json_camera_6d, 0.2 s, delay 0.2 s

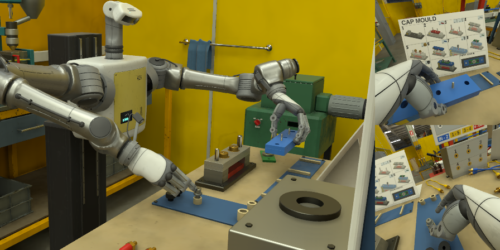R -2 146 1148, 66 52 55, 51 22 -83, 20, tips 14 25 134, 17 76 136, 7 47 80, -11 43 71. L 299 38 1418, -25 95 -18, -88 -14 46, 52, tips 13 -17 134, 24 -85 135, 6 -85 135, -12 -85 131. Base. Camera 484, 3 -97 -24
{"right": {"position": [-0.002, 0.146, 1.148], "rotation": [0.552, -0.825, 0.122, 0.514, 0.222, -0.828], "gripper": 0.020, "thumb": [0.014, 0.025, 0.134], "index": [0.017, 0.076, 0.136], "middle": [0.007, 0.047, 0.080], "ring": [-0.011, 0.043, 0.071]}, "left": {"position": [0.299, 0.038, 1.418], "rotation": [-0.410, -0.276, -0.869, -0.878, -0.141, 0.458], "gripper": 0.052, "thumb": [0.013, -0.017, 0.134], "index": [0.024, -0.085, 0.135], "middle": [0.006, -0.085, 0.135], "ring": [-0.012, -0.085, 0.131]}, "base": [0.000, 0.000, 0.000]}

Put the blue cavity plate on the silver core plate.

{"right": {"position": [-0.002, 0.145, 1.148], "rotation": [0.552, -0.824, 0.123, 0.514, 0.221, -0.828], "gripper": 0.020, "thumb": [0.014, 0.025, 0.134], "index": [0.016, 0.076, 0.136], "middle": [0.007, 0.047, 0.080], "ring": [-0.011, 0.044, 0.070]}, "left": {"position": [0.194, 0.009, 1.375], "rotation": [-0.411, -0.277, -0.868, -0.876, -0.144, 0.461], "gripper": 0.038, "thumb": [0.014, -0.042, 0.129], "index": [0.023, -0.071, 0.133], "middle": [0.006, -0.078, 0.134], "ring": [-0.011, -0.080, 0.131]}, "base": [0.000, 0.000, 0.000]}
